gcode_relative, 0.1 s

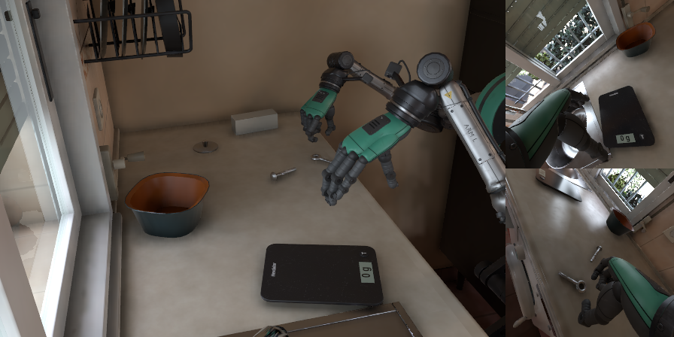R 474 -451 951, -1 1 -100, 83 55 0, 27, tips 16 17 107, 16 73 108, 6 44 75, -10 40 66, -21 39 59. L 585 74 1112, 0 0 -100, -100 0 0, 96, tips 15 12 123, 21 -106 124, 4 -106 125, -13 -107 122, -28 -104 102. Camera 902 776 1557, -16 -87 -47, -98 21 -5

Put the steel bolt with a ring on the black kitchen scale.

T1 G91 G1 X0.0 Y0.0 Z0.0 A0.0 B0.0 C0.0 S14.2
T1 M100 (thumb) 1.0 1.4 0.0
T1 M100 (index) 0.3 2.8 -0.2
